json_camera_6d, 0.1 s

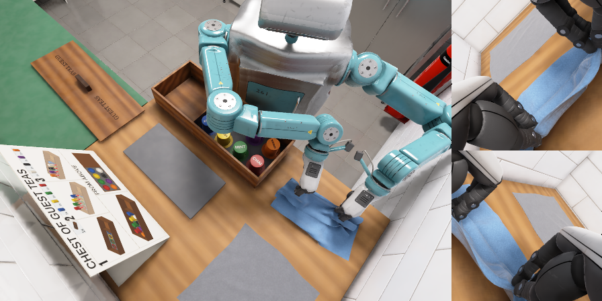R 246 120 814, -3 43 90, -32 85 -42, 0, tips 14 43 123, 21 50 125, 2 49 124. L 364 189 809, -3 43 90, 63 -69 35, 0, tips 15 -42 125, 22 -52 126, 5 -49 125. Base. Camera 844, 3 -43 -90
{"right": {"position": [0.246, 0.120, 0.814], "rotation": [0.947, 0.300, -0.111, -0.318, 0.851, -0.418], "gripper": 0.000, "thumb": [0.014, 0.043, 0.123], "index": [0.021, 0.050, 0.125], "middle": [0.002, 0.049, 0.124]}, "left": {"position": [0.364, 0.189, 0.809], "rotation": [-0.773, -0.583, 0.251, 0.634, -0.688, 0.354], "gripper": 0.000, "thumb": [0.015, -0.042, 0.125], "index": [0.022, -0.052, 0.126], "middle": [0.005, -0.049, 0.125]}, "base": [0.000, 0.000, 0.000]}

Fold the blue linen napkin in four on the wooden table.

{"right": {"position": [0.246, 0.120, 0.814], "rotation": [0.948, 0.299, -0.111, -0.318, 0.851, -0.418], "gripper": 0.000, "thumb": [0.020, 0.076, 0.104], "index": [0.018, 0.026, 0.112], "middle": [0.005, 0.039, 0.118]}, "left": {"position": [0.360, 0.187, 0.792], "rotation": [-0.773, -0.583, 0.250, 0.634, -0.688, 0.353], "gripper": 0.000, "thumb": [0.020, -0.083, 0.102], "index": [0.017, -0.022, 0.110], "middle": [0.005, -0.036, 0.117]}, "base": [0.000, 0.000, 0.000]}
